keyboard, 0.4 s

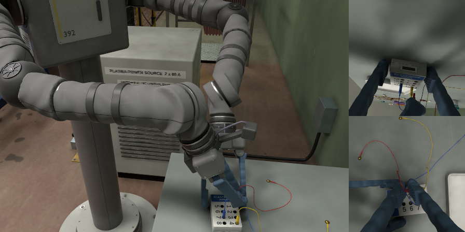R 129 483 449, 50 87 -1, -2 0 -100, 4. L 107 533 485, -2 76 -65, 100 0 -3, 67. Camera 553, 0 53 85, 100 1 0

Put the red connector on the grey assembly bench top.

R> d4 k1 q1 x4 L> r4 w2 z9
